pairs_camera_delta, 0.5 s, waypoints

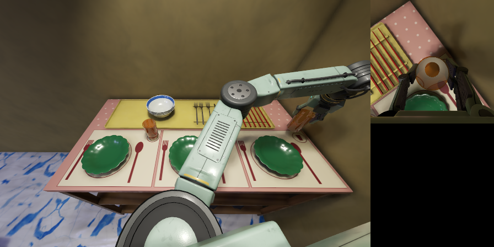R 561 -39 579, 23 39 89, 80 44 -40, 60. Base. Head -14 47. Camera 533, 0 -68 -73

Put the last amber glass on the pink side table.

position x=+50 y=+45 z=+16 rotation rx=-0.2 ry=+2.9 rz=+2.3 grip=-6 | base forward=+0 left=+0 turn_left=+0.0 | head pan=-0.1 tilt=+0.0
